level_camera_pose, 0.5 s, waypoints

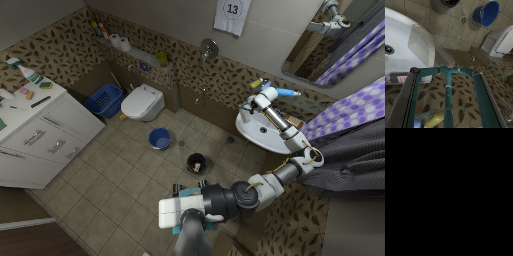R 370 898 634, -16 91 38, -64 -39 67, 0, tips 0 -9 197, 2 3 199, -5 1 199. Base. Head -7 63. Camera 1947, 0 89 45, 100 1 0
R593725408484591538436461567000t500500500i500500500m500500500 B500500500 E500500

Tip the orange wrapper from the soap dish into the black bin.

R619703406506596529419488558048t500526488i466478478m536481478
